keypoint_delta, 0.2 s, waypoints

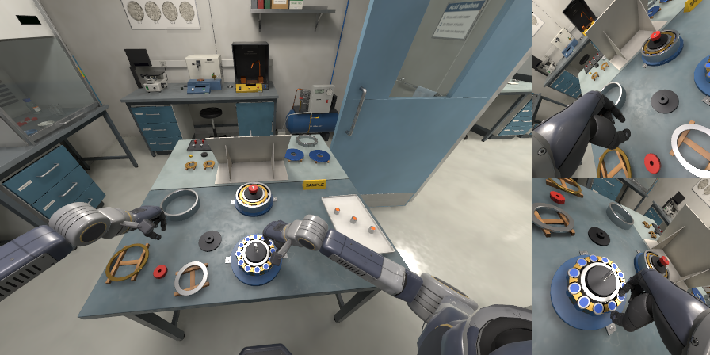R 25 606 320, 0 100 0, -70 0 72, 17, tips 15 24 124, 15 70 126, 7 43 68, -10 42 59, -22 40 54. L -342 509 318, 0 100 0, -9 0 -100, 6, tips 15 -32 125, 16 -62 125, 6 -44 74, -10 -40 66, -22 -39 60. Base. Camera 682, 0 66 76, 100 0 0

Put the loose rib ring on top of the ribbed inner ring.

R500470500500500500500500500t500500500i500500500m499501505r500499504l501499504 L500500501500500494500500503t501501499i500499500m500500500r500500499l500500500 B500500500
